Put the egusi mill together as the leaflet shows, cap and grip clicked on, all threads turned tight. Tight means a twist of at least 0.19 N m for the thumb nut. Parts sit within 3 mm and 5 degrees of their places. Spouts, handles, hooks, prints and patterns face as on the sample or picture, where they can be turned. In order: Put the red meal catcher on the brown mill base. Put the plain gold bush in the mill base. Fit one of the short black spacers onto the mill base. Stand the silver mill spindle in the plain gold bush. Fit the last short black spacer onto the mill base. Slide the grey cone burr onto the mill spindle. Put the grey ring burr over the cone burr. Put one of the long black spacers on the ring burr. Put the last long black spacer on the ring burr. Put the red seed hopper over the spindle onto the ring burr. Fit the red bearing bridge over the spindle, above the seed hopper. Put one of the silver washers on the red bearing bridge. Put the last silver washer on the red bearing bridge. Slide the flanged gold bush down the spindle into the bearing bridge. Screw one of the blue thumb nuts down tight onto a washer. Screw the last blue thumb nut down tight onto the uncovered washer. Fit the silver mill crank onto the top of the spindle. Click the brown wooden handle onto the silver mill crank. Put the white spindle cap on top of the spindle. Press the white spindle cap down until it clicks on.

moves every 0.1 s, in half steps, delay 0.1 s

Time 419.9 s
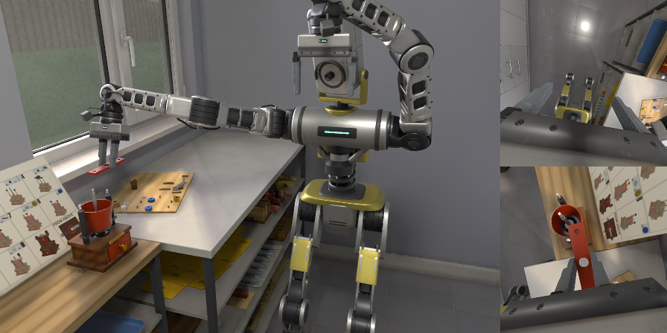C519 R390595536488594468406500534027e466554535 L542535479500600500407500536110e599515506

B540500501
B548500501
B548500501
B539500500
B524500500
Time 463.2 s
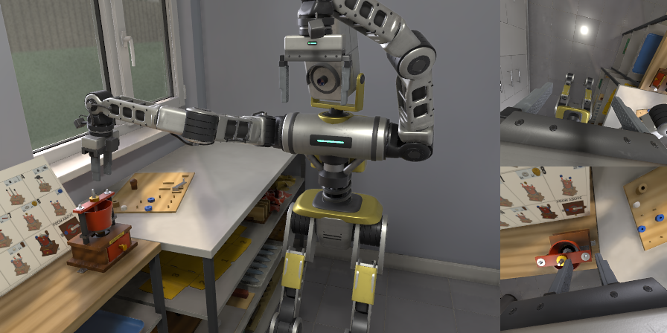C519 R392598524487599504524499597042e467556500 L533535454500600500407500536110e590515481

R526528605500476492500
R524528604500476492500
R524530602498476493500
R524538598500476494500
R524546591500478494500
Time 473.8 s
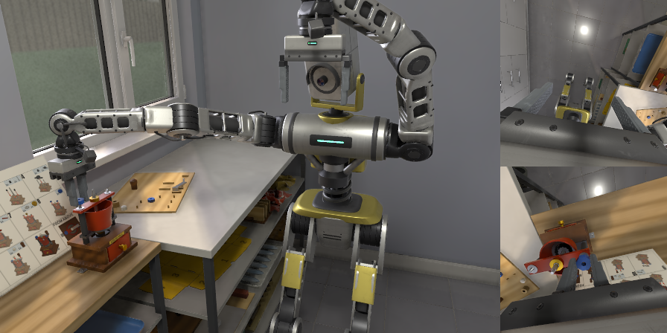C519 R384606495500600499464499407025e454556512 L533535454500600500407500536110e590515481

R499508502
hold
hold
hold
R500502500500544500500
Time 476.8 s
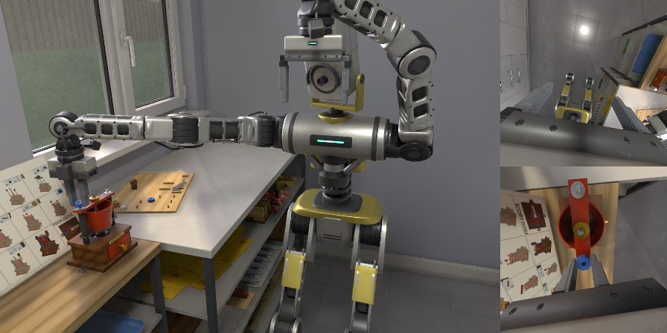C519 R384607495500600500596500471025e454561510 L533535454500600500407500536110e590515481

R501502498498604499500
R500502500498598499500
R500502500498560499500
R500502500498522499500
hold
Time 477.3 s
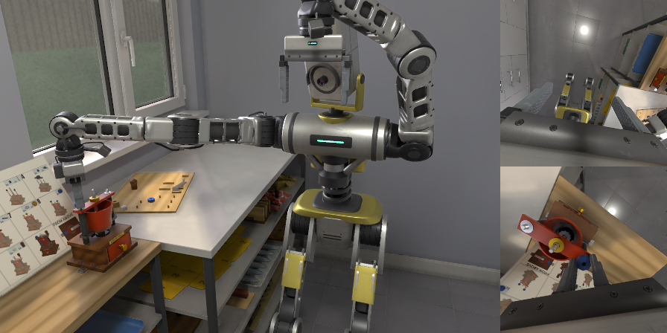C519 R384608495500600500541500409025e454562510 L533535454500600500407500536110e590515481

hold
R498502499498498499510
hold
hold
hold
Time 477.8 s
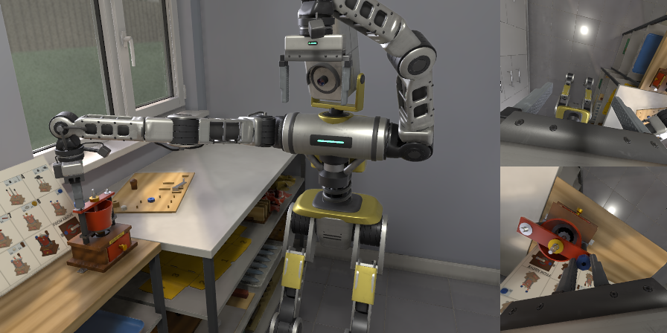C519 R384608495500600500540500408025e454562510 L533535454500600500407500536110e590515481

hold
hold
R500500500500498500500
R500498500500484500500
R500496500502464501500
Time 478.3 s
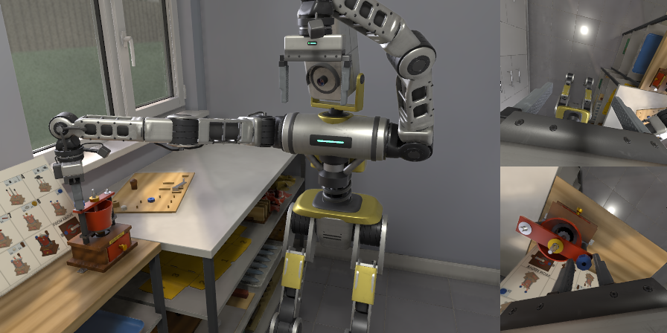C519 R384608495501600499541499409035e454562510 L533535454500600500407500536110e590515481

R500498500501434503500
R501498498499406502500
R501500498500394500500
R500500500500390500500
R500500500500390500500
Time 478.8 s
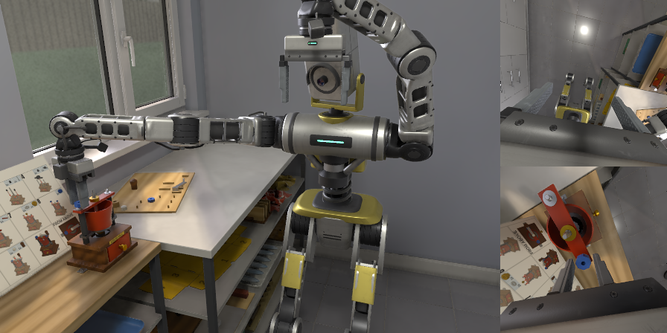C519 R384607495500600500589500454035e454561510 L533535454500600500407500536110e590515481

R500500500500390500500
R500500500500390500500
R500500500500392500500
R500500500500392500500
R500500500500390500500
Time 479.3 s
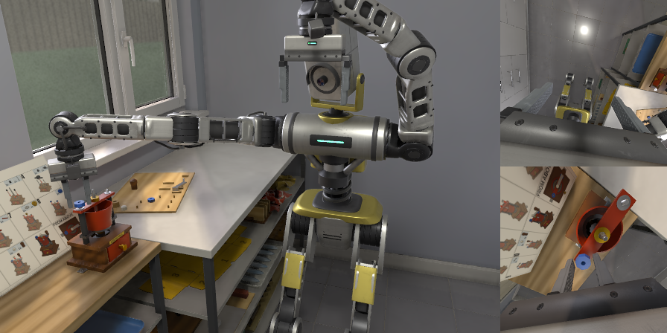C519 R384607495500600500579500561035e454560511 L533535454500600500407500536110e590515481

R500500500500390500500
R500500500499390502500
R500500500499390502500
R500500500500392500500
R500500500500392500500
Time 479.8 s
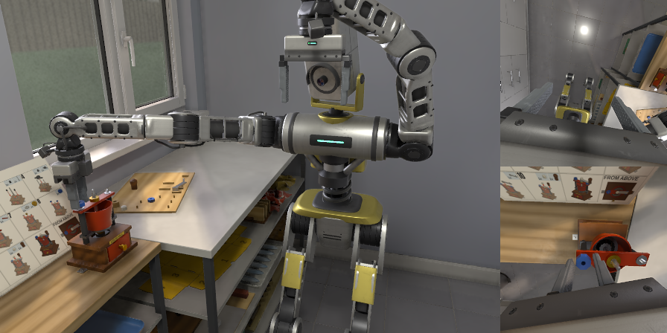C519 R384607495500600500498500600035e455560510 L533535454500600500407500536110e590515481

R500500500500390500500
R500500500500390500500
R500500500500390500500
R499500502500390500500
R500500500500390500500e501490504
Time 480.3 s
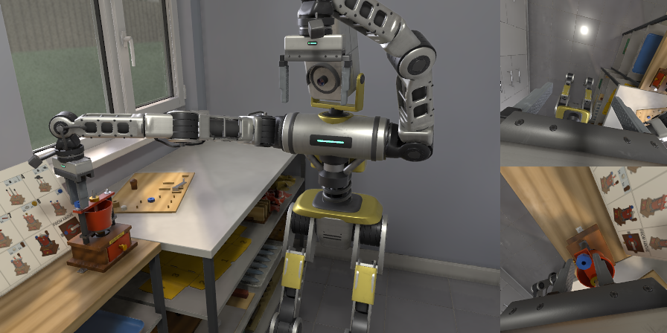C519 R384607495500600500413500550035e454559511 L533535454500600500407500536110e590515481

R500500500500392500500
R500500500500392500500
R500500500500390500500
R500500500500390500500
R500500500500392500500
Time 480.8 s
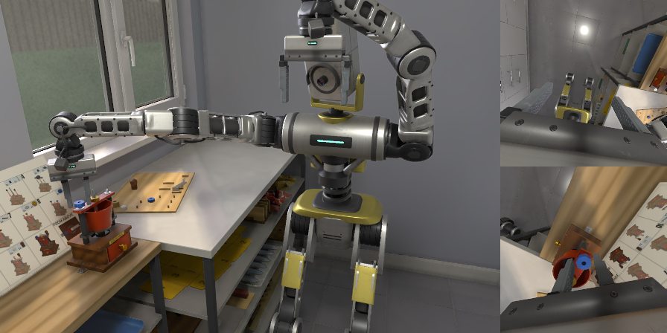C519 R384607495500600500413500451035e454557512 L533535454500600500407500536110e590515481

R500500500500398500500
R500500500500436500500
R500500500500478500500
hold
R500500500500500500485
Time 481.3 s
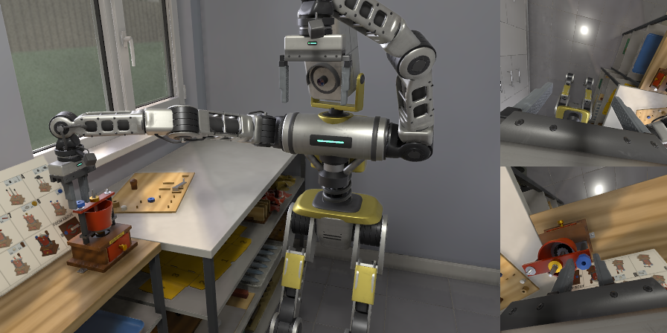C519 R384607495500600500464500407035e454557512 L533535454500600500407500536110e590515481

hold
hold
R500500500500500500492
R500500500500500500492
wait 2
R500500500500544500500
R500500500500588500500
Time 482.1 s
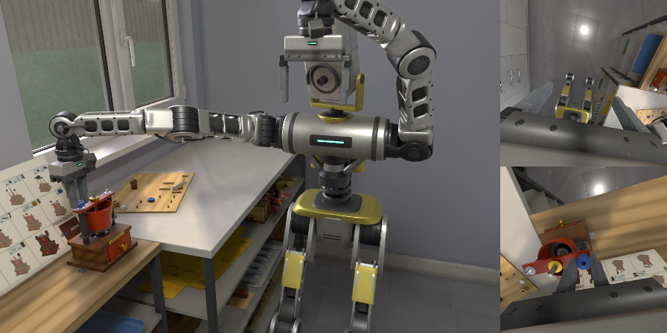C519 R384607495500600500452500412025e454557512 L533535454500600500407500536110e590515481

R500500500500604500500
R500500500500604500500
R500500500500604500500
R500500500500604500500
R500500500500604500500
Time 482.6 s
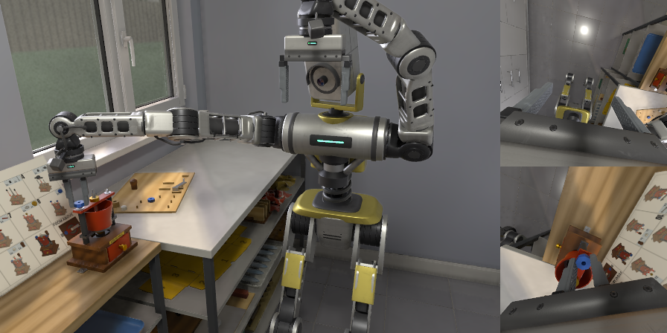C519 R384607495500600500402500481025e454558511 L533535454500600500407500536110e590515481

R500500500500604500500
R500500500500604500500
R502500501500604500500
R502500501500604500500
R502500501500604500500
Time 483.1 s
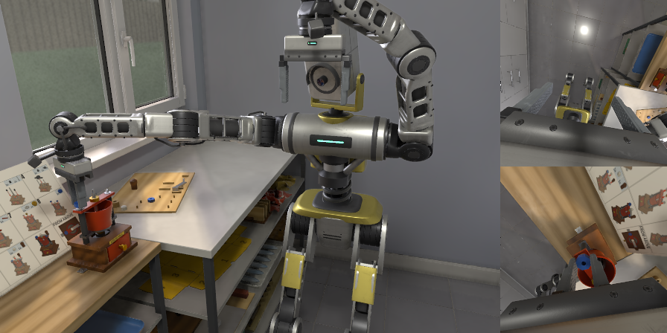C519 R384607495500600500429500571025e454559511 L532535454500600500407500536110e590515481

R500500500500604500500
R500500500500604500500
R502500501500606500500
R502500501500606500500
R502500501500604500500
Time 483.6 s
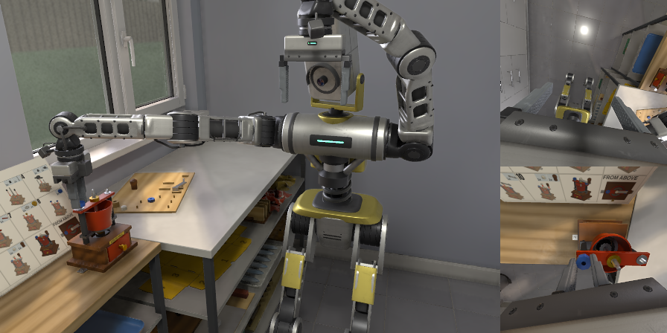C519 R384608495500600500520500598025e454560511 L533535454500600500407500536110e590515481

R500500500500604500500
R500500500500604500500
R500500500500604500500
R502500501500604500500
R500500500500604500500
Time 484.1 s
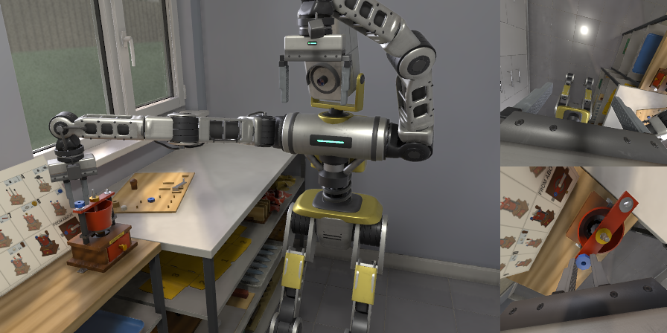C519 R384608495500600500596500529025e454561510 L533535454500600500407500536110e590515481

R500500500500604500500
R500500500500604500500
R500500500500604500500
R500500500500604500500
R500500500500606500500
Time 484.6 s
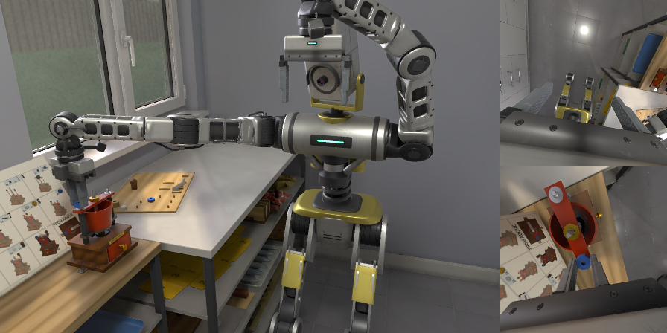C519 R384608495500600500583500445025e454561510 L533535454500600500407500536110e590515481

R500500500500598500500
R500500500500560500500
R500500500500522500500
hold
hold
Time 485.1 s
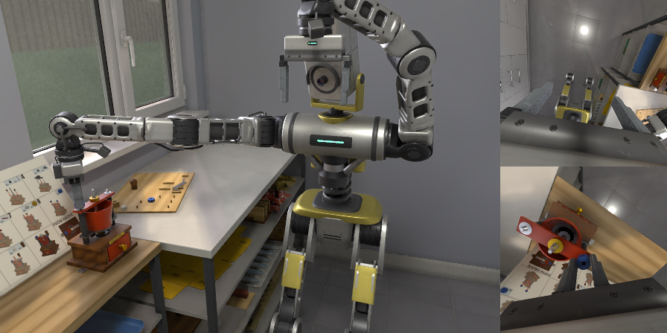C519 R384608495500600500540500408025e454562510 L533535454500600500407500536110e590515481

R500500500500500500510
hold
hold
hold
R500500500500492500500
R500500500500456500500
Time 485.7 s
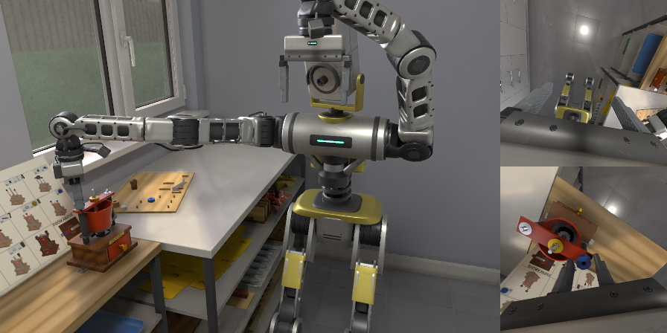C519 R384608495500600500540500408035e454562510 L533535454500600500407500536110e590515481

R500500500500418500500
R500500500500400500500
R500500500500396500500
R500500500500394500500
R500500500500396500500
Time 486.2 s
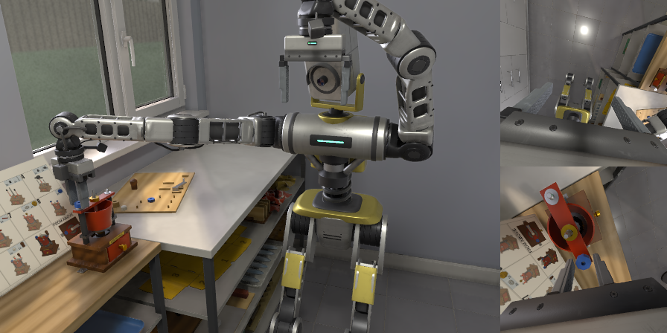C519 R384608495500600500590500457035e454561510 L533535454500600500407500536110e590515481

R500500500500396500500
R500500500500396500500
R500500500500396500500
R500500500500396500500
R500500500500396500500
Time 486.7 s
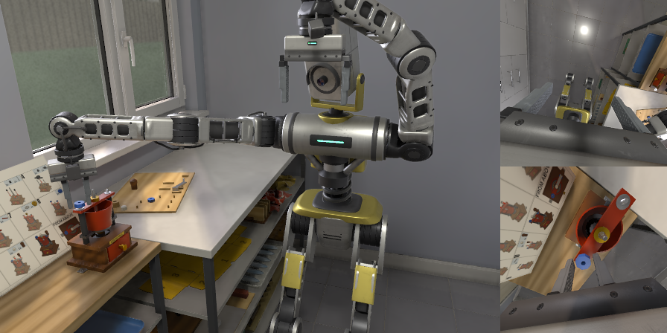C519 R384608495500600500586500551035e454561510 L533535454500600500407500536110e590515481

R500500500499396502500
R500500500499396502500
R500500500500396500500
R500500500500396500500
R500500500500396500500
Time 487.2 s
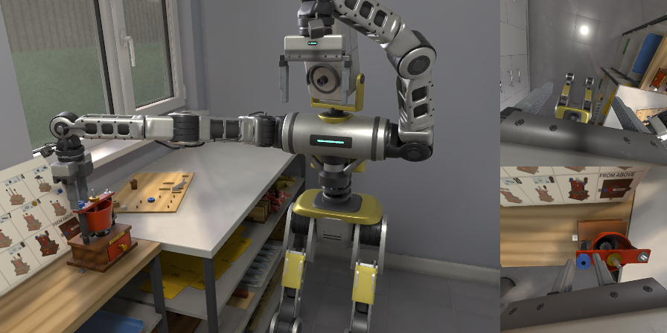C519 R384608495500600500505500600035e454560510 L533535454500600500407500536110e590515481

R500500500500396500500
R500500500500394500500e499490504
R500500500500396500500
R500500500500396500500
R500500500500396500500
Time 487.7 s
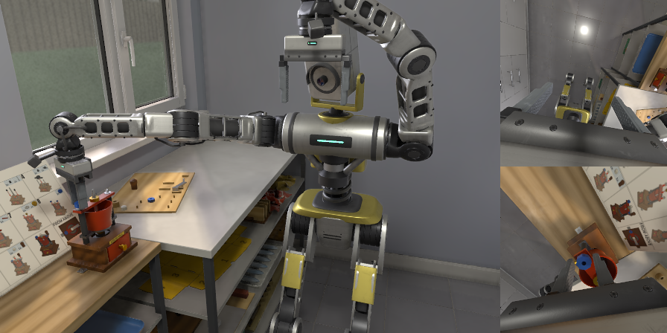C519 R384608495500600500420500560035e454559511 L533535454500600500407500536110e590515481

R500500500500396500500
R500500500500396500500
R499500502500396500500
R500500500500396500500
R500500500500396500500
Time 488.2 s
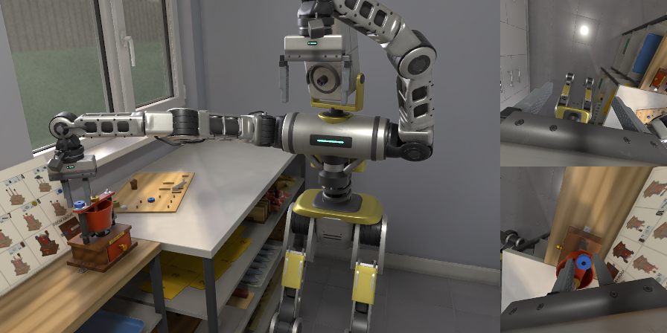C519 R384608495500600500406500467035e454558511 L533535454500600500407500536110e590515481

R500500500500396500500
R500500500500402500500
R500500500500440500500
R500500500500478500500
hold
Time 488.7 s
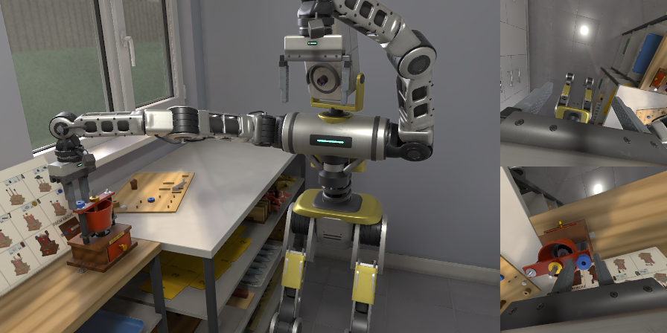C519 R384608495500600500464500407035e454557512 L533535454500600500407500536110e590515481

R500500500500500500485
hold
hold
R500500500500502500491
R500500500500508500500
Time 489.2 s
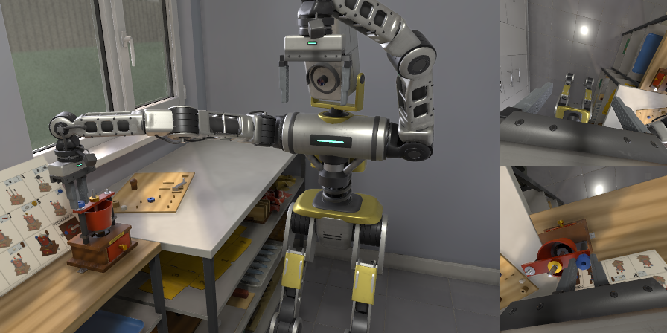C519 R384608495500600500464500407025e454557512 L533535454500600500407500536110e590515481

R500500500500544500500
R500500500500582500500
R500500500500600500500
R500500500500604500500
R500500500500604500500
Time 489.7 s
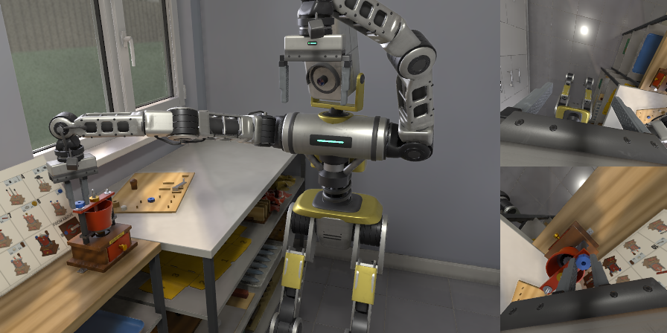C519 R384608495500600500412500453025e454558511 L533535454500600500407500536110e590515481

R500500500500604500500
R500500500500604500500
R500500500500604500500
R500500500500606500500
R500500500500606500500
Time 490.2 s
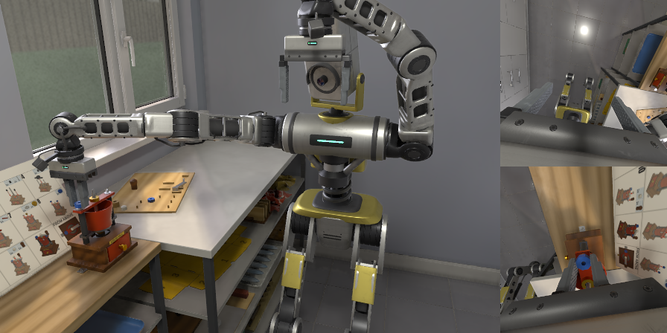C519 R384608495500600500407500538025e454559511 L533535454500600500407500536110e590515481

R500500500500604500500
R500500500500604500500
R500500500500604500500
R500500500500604500500
R500500500500604500500
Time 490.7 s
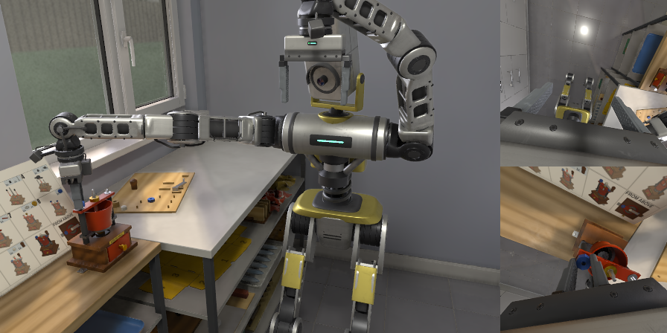C519 R384608495500600500490500600025e454560511 L533535454500600500407500536110e590515481

R500500500500604500500
R500500500500604500500
R500500500500604500500
R500500500500604500500
R500500500500606500500
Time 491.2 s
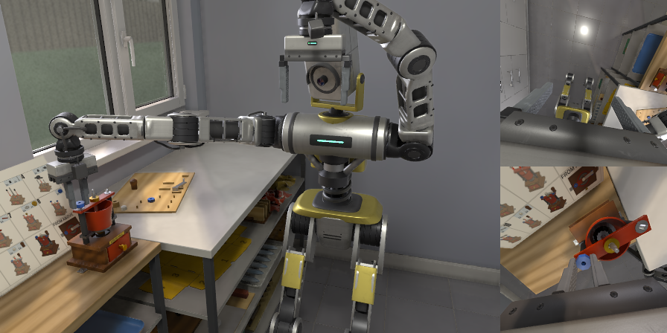C519 R384608495500600500570500571025e454561510 L533535454500600500407500536110e590515481

R500500500500606500500
R500500500500604500500
R500500500500604500500
R500500500500604500500
R500500500500604500500
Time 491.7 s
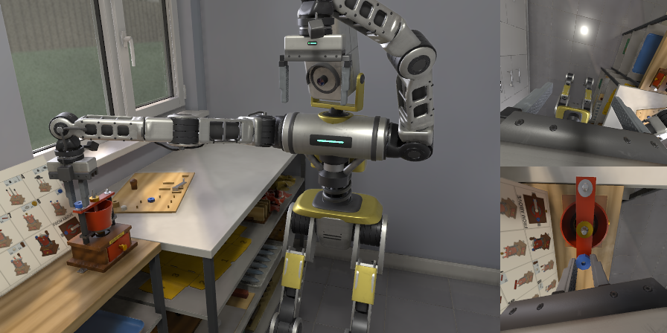C519 R384608495500600500598500480025e454561510 L533535454500600500407500536110e590515481

R500500500500604500500
R500500500500604500500
R500500500500598500500
R500500500500562500500
hold
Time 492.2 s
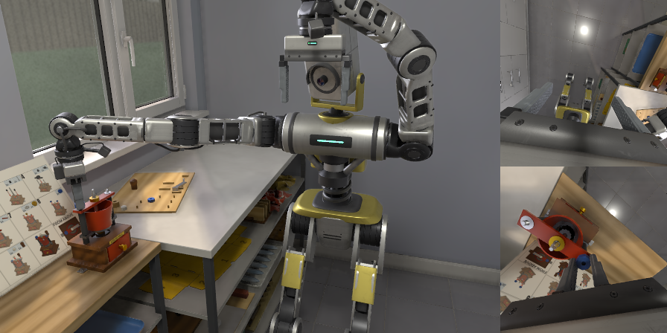C519 R384608495500600500542500409025e454562510 L533535454500600500407500536110e590515481

hold
hold
R500500500500500500510
hold
hold
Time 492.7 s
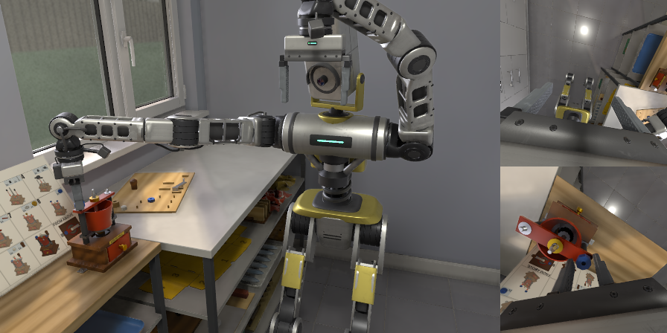C519 R384608495500600500540500408035e454562510 L533535454500600500407500536110e590515481

hold
R500500500500476500500
R500500500500434500500
R500500500500406500500
R500500500500398500500
R500498500500396500500
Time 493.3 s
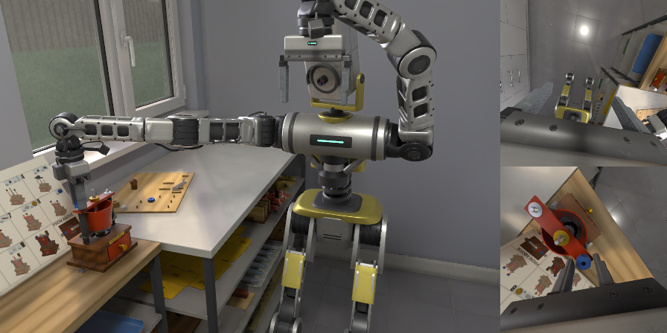C519 R384608495500600500580500440035e454562510 L533535454500600500407500536110e590515481

R500498500500396500500
R500500500500396500500
R500500500500396500500
R500500500500396500500
R500500500500396500500
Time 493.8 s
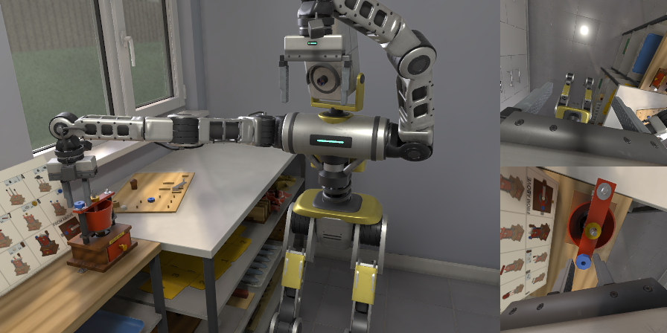C519 R384608495500600500594500533035e454561510 L533535454500600500407500536110e590515481

R500500500500396500500
R500500500500396500500
R500500500500396500500
R500500500500396500500
R500500500500396500500
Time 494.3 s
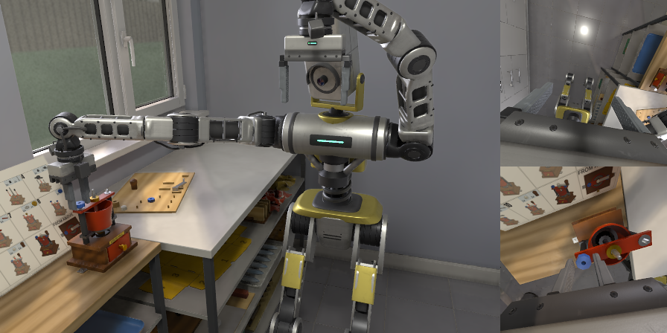C519 R384608495500600500525500597035e454561511 L533535454500600500407500536110e590515481

R500500500500396500500
R500500500500396500500
R500500500500396500500e501490503
R500500500498396499500
R500500500498396499500
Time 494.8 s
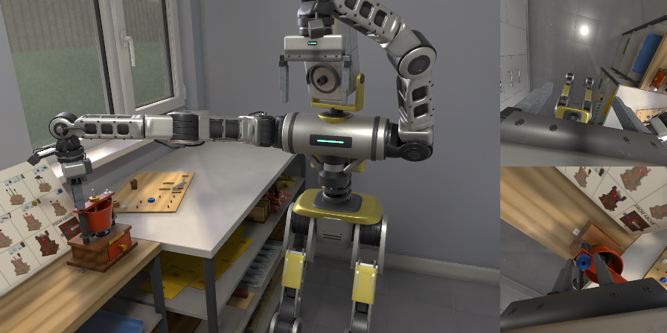C519 R384608495500600500433500574035e454559511 L533535454500600500407500536110e590515481

R499500502500396500500
R500500500500394500500
R500500500500394500500
R500500500499396502500
R500500500500396500500
